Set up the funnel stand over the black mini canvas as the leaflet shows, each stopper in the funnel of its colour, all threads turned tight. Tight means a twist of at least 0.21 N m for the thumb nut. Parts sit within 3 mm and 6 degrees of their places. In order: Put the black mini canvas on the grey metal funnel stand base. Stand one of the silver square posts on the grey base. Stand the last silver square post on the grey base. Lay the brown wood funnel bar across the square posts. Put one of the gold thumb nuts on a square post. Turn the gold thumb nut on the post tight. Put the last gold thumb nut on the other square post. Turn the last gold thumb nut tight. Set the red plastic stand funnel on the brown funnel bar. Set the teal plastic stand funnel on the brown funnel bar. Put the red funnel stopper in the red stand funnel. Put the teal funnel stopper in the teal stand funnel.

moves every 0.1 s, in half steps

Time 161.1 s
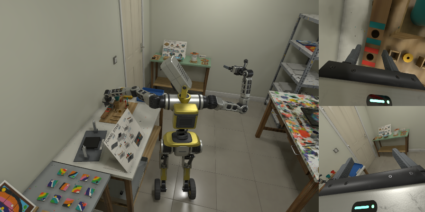C533 R659649648464509593593514535110e679714579 L377774656487593533597519483060e453704621

L496538509
L494536510
L495526507
hold
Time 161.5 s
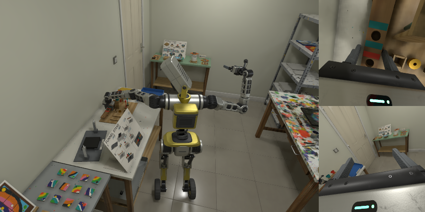C533 R659649648464509593593514535110e679714579 L376780657487593533597519484060e449709617

hold
hold
L502500502
hold
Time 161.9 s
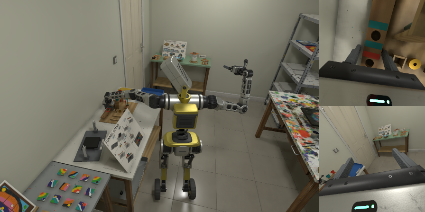C533 R659649648464509593593514535110e679714579 L377780657487593533597519484060e450709617

L502498502
L502496502500500498477
hold
hold
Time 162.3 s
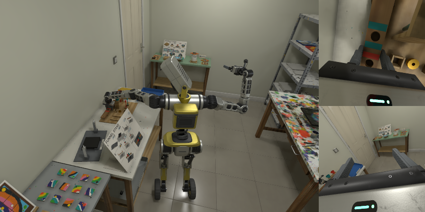C533 R659649648464509593593514535110e679714579 L377780658488593533597518484046e449709617

hold
L500496500
L500478500
L500456500
L500430500
